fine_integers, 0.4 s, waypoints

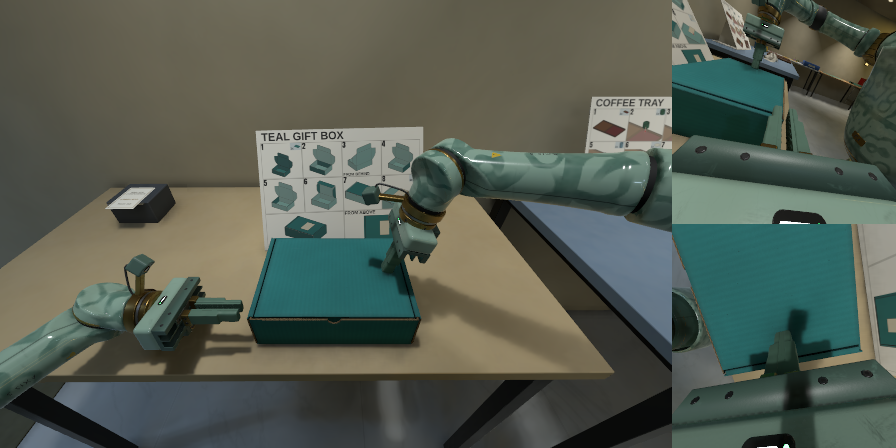R 548 -102 101, 1 26 -96, 100 0 1, 0. L 449 168 102, 1 -100 -1, -99 -1 11, 8. Base. Head 0 38. Camera 203 0 471, 79 0 -61, 0 -100 0
54763,-10209,10129,-20808,-20869,-2920,0,44860,16756,10154,12699,-11256,11258,788,0,0,0,-7,6596

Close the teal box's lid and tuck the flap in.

54669,-10652,10525,-20810,-20861,-2899,42,45083,17015,10833,12778,-11322,11284,894,1,7,4,-11,6597
